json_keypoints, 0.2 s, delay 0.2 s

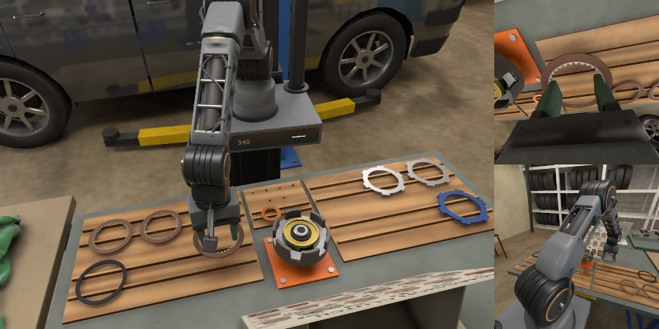R 553 -140 113, 1 0 -100, 10 -100 1, 54. Base. Camera 1009 -102 673, -77 5 -64, 11 99 -5
{"arm": {"points": [552.1, -139.4, 232.7, 549.2, -103.3, 112.5, 556.5, -176.7, 112.9]}, "base": [0.0, 0.0, 0.000]}

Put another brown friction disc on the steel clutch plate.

{"arm": {"points": [554.2, -48.1, 248.9, 550.9, -10.3, 128.8, 558.5, -86.2, 128.9]}}
